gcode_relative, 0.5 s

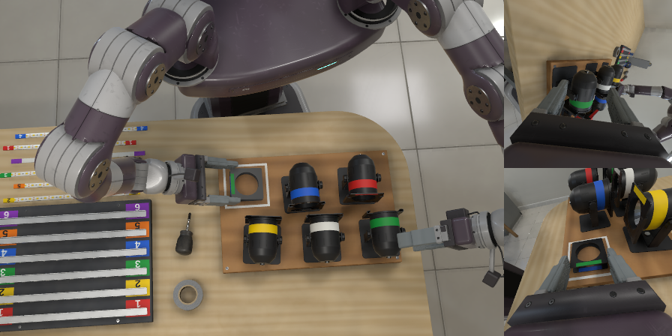R 274 -170 30, 22 84 -49, 97 -26 0, 69. L 518 123 98, -20 -79 -57, -14 -56 82, 74. Base. Camera 581 -241 1203, -27 10 -96, 32 95 1

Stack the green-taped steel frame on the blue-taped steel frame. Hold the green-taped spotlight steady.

T1 G91 G1 X-0.4 Y-1.1 Z-6.3 A-0.1 B-0.4 C0.0 S84.0
